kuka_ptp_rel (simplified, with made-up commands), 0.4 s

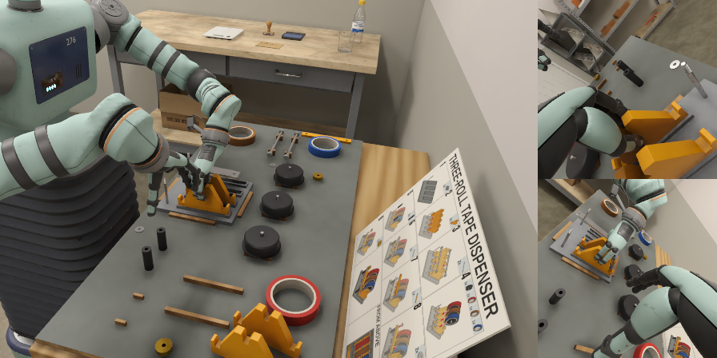R joints 50 69 -28 104 127 -88 -8, 482 -245 190, 0 0 -100, 32 95 0, 81, tips 13 -10 103, 20 89 104, 5 90 105. L joints 60 22 -48 89 94 -82 -4, 461 -64 75, 1 -3 -100, -1 100 -3, 9, tips 12 -28 105, 20 -50 105, 6 -50 106. Torso joints 237. Base. Camera 775 -786 621, -18 82 -54, 97 25 5

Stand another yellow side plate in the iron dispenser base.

R: PTP_REL {A1 0.30, A2 -4.75, A3 0.96, A4 -9.64, A5 -6.11, A6 0.56, A7 -11.21}
R: GRIP(56.3)
R: SET_thumb({thumb_x 0.3, thumb_y 17.3, thumb_z 1.0})
R: SET_index({index_x -0.2, index_y -18.4, index_z 1.2})
R: SET_middle({middle_x -0.1, middle_y -17.0, middle_z 0.0})
L: GRIP(12.1)
L: SET_thumb({thumb_x -2.1, thumb_y 16.3, thumb_z 5.0})
L: SET_index({index_x 1.6, index_y -9.8, index_z 2.8})
L: SET_middle({middle_x 0.9, middle_y -9.8, middle_z 3.2})
